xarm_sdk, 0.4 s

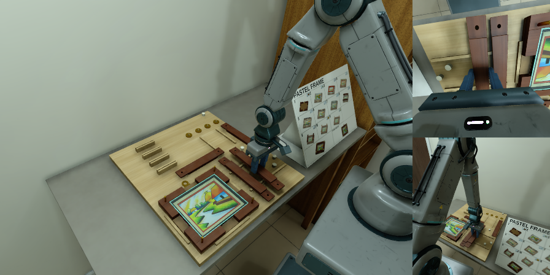R 423 -23 64, 0 0 -100, 17 99 0, 33. Base. Camera 140 612 731, 49 -60 -63, -75 -66 4
arm.set_servo_cartesian([422.6, -22.9, 64.0, -180.0, -0.3, 170.1])
arm.set_gripper_position(254)
base.move(0.0, 0.0, 0.0)

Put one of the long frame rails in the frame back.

arm.set_servo_cartesian([413.3, 21.8, 90.5, -180.2, -0.2, 154.4])
arm.set_gripper_position(0)
base.move(0.1, 0.0, 0.0)
